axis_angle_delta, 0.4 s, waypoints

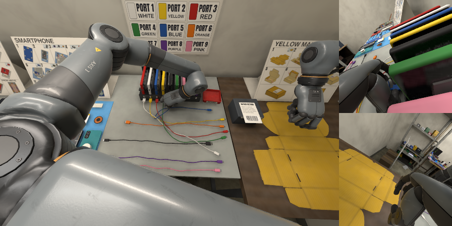R 483 -347 165, 3 -9 -100, -98 -21 -1, 13, tips 17 26 108, 26 67 109, 6 44 75, -13 40 67. L 513 152 14, 18 12 -98, 51 -86 -1, 4, tips 17 -32 108, 25 -58 110, 6 -45 63, -14 -43 55. Base. Head 18 58. Camera 116 22 577, 51 17 -84, 31 -95 0

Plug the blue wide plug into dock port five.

right position: 0.0 0.0 0.0; gripper: 1.3; thumb: 0.0 0.0 0.0; index: 0.0 0.0 0.0; middle: 0.0 0.0 0.0; ring: 0.0 0.0 0.0
left position: 0.7 0.2 0.0; rotation: 0.05 -0.93 -0.37 0.1; gripper: 0.0; thumb: 0.3 -1.3 -0.6; index: -0.1 1.3 -0.8; middle: 0.0 0.0 0.0; ring: 0.0 0.0 0.1
base: 0.0 0.0 0.0
head: 0.1 0.0
